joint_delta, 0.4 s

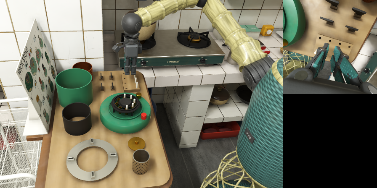R joints 152 69 34 117 -71 -85 37, 599 -437 103, 0 1 -100, 0 -100 -1, 17. Torso joints 501. Camera 756 587 800, -16 -76 -63, -98 16 6

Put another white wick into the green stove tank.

R511546464507455494479499
